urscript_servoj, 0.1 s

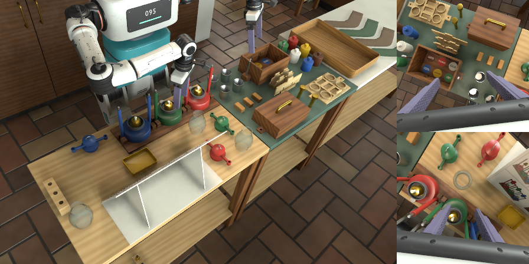R joints 86 18 -81 103 -92 99 55, 394 -26 157, -1 0 -100, 50 -87 0, 66. L joints 114 96 -93 128 -93 101 -120, 345 443 229, 22 13 -97, 50 -87 0, 128. Torso joints 379. Base. Camera 1107 -633 1059, -45 47 -76, 63 77 10
servoj([1.4944, 0.3144, -1.4110, 1.8029, -1.6006, 1.7252, 0.9609]) # right
rq_move(123) # right
servoj([1.9859, 1.6727, -1.6283, 2.2348, -1.6197, 1.7546, -2.0878]) # left
rq_move(0) # left
set_torso([0.379])
set_base([0.000, 0.000, 0.0000])

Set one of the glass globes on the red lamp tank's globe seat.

servoj([1.5128, 0.2121, -1.4082, 1.6120, -1.6177, 1.7207, 1.1944]) # right
servoj([1.9863, 1.6727, -1.6281, 2.2345, -1.6185, 1.7542, -2.0879]) # left
